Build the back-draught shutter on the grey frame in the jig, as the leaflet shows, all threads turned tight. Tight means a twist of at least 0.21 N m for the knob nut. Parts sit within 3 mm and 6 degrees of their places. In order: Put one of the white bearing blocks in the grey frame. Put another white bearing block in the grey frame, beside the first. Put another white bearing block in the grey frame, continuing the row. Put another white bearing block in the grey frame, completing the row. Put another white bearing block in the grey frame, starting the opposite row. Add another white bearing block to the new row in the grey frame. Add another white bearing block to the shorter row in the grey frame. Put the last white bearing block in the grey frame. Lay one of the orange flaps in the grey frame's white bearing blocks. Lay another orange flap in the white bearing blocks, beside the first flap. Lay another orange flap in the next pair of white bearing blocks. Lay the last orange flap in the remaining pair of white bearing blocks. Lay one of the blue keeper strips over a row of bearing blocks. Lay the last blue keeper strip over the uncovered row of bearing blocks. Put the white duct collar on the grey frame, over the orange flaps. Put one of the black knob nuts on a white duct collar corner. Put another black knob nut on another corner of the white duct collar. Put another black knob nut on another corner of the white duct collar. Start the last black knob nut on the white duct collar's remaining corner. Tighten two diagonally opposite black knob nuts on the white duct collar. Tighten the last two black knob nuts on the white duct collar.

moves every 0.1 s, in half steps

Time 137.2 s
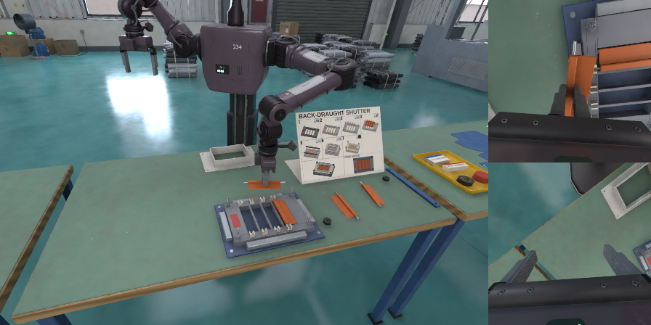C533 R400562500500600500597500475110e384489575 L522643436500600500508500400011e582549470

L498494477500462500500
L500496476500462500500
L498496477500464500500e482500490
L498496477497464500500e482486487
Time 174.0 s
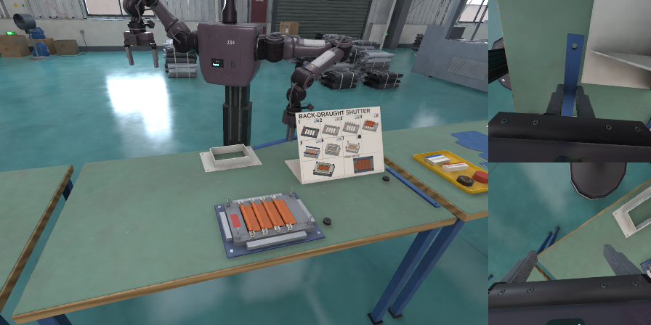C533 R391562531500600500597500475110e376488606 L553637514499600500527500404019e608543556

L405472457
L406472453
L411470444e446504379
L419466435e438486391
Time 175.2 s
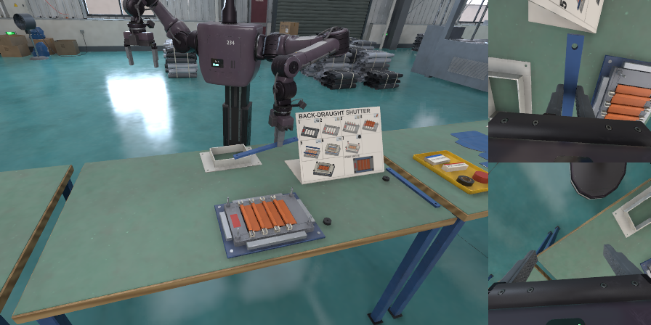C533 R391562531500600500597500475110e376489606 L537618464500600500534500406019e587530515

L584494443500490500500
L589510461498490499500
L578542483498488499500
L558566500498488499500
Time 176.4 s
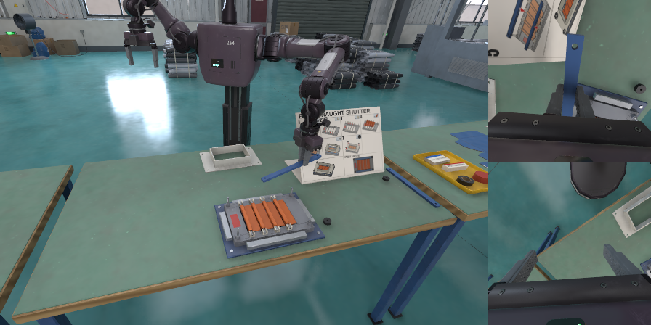C533 R391562531500600500597500475110e376489606 L560632455499600500546500411019e591536517

B502503497
B509511487
B518523473
B526534461
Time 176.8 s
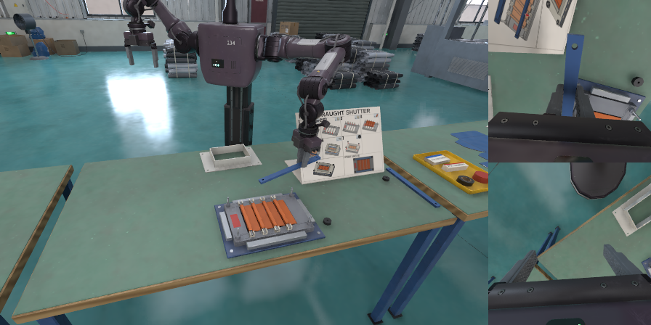C533 R391562532500600500596500471110e380489606 L556631448500600499543499410019e591536507

B532541454
B535544451
B534543452
B530538456
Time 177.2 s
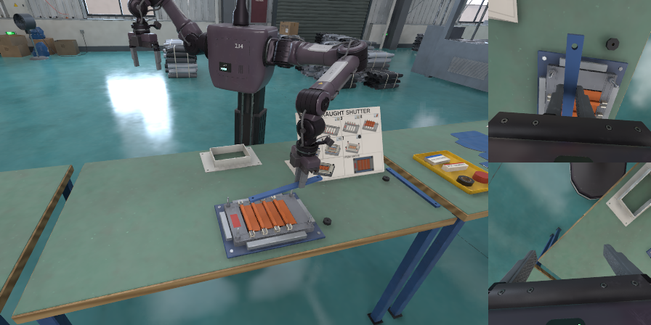C533 R398562524500600501591501458110e397489601 L549633417499600501530501404019e591536473

L497492510498500499500 B524529465
B515518477
B506507491
hold
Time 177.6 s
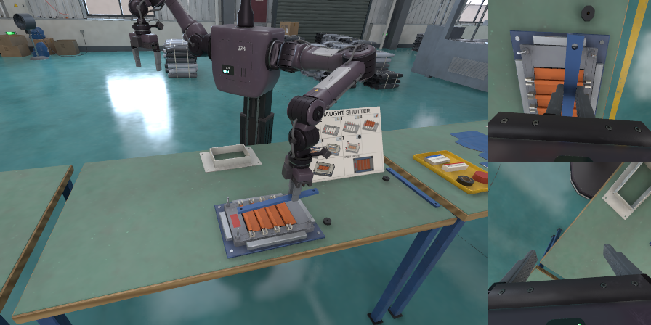C533 R399562521500600500587500451110e404489599 L542632404500600500522500402019e588536456

hold
hold
hold
hold
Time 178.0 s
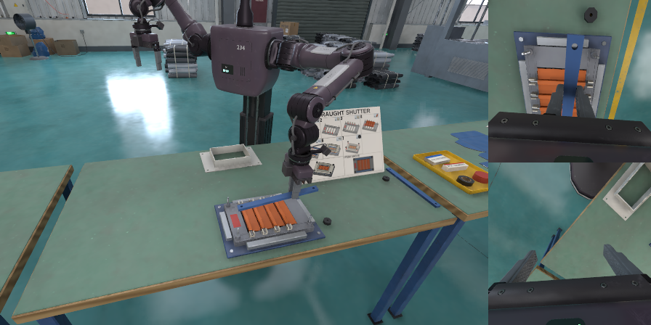C533 R399562523500600500587500451110e404489599 L542632405500600500523500403019e588536457

hold
hold
hold
hold
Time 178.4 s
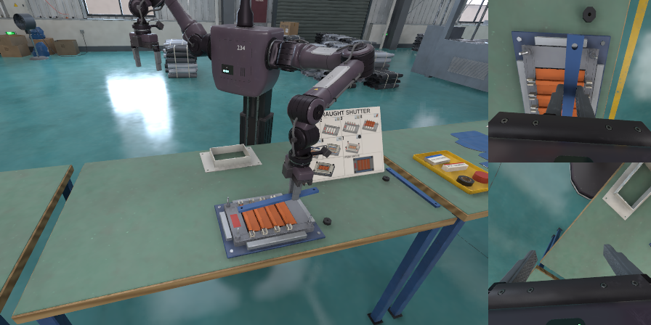C533 R399562522500600500587500451110e404489599 L542632405500600500523500403019e588536457

L500494494
L499494480499498502500
L496504459499496504500
L496518444497496510500
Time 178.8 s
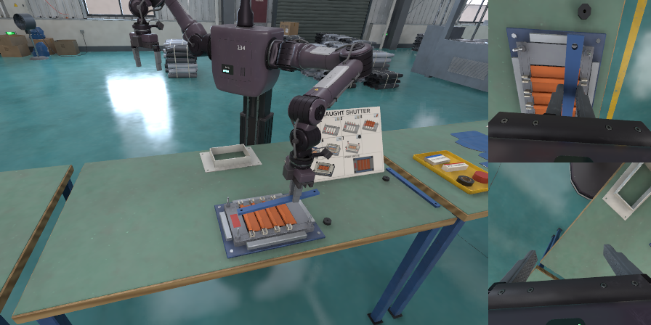C533 R399562522500600500587500451110e404489599 L542632400499600500524500403019e586536455

L493530449495496515500
L495536466494496516500e497528495
L497532485494498516500
L500524497495498512500
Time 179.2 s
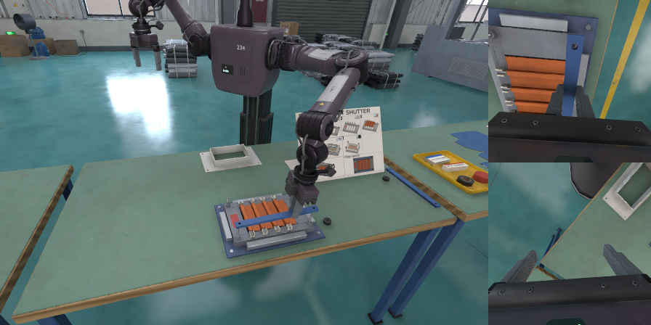C533 R399562522500600500587500451110e404489599 L541640391487599497526500404019e584541454

L499512502498498506500
hold
hold
hold
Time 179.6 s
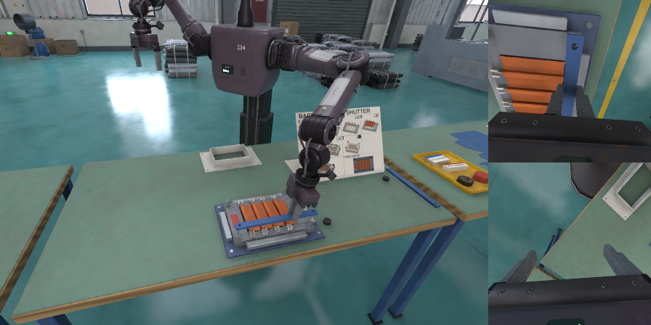C533 R399562522500600500587500451110e404489599 L541642391485599496527500404019e585542454

L497502503500502500500
L495506503
L495508503
L497510503
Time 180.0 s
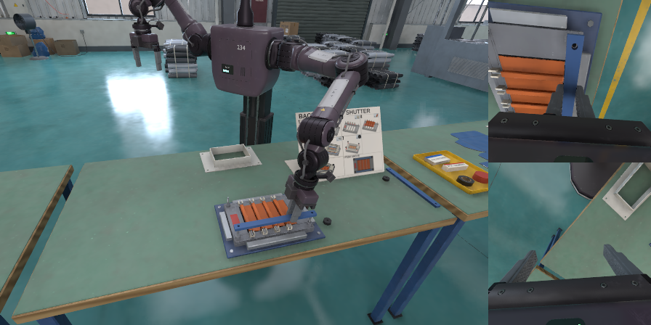C533 R399562522500600500587500451110e404489599 L540643391485599496526500404019e584543453

L500518503
L500526503
L500528503
L500524503
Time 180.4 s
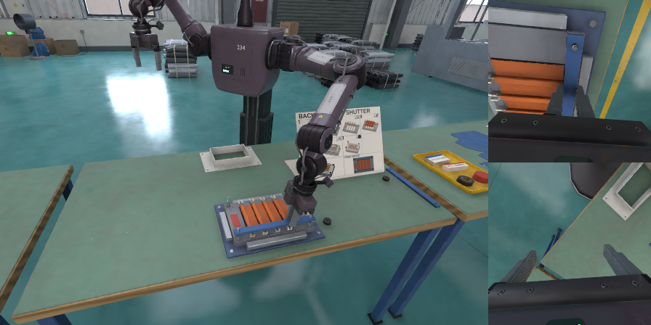C533 R399562522500600500587500451110e404489599 L540649391485599496526500404019e582545452

L500512503
hold
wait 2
L499498502500500500514
hold
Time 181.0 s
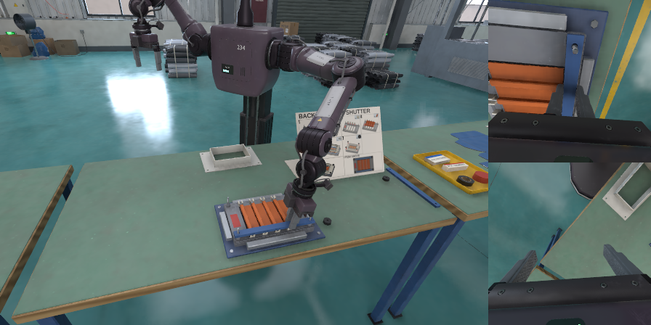C533 R399562522500600500587500451110e404489599 L540651391485599496526500404019e582546452

hold
hold
hold
L500498503
L500496503
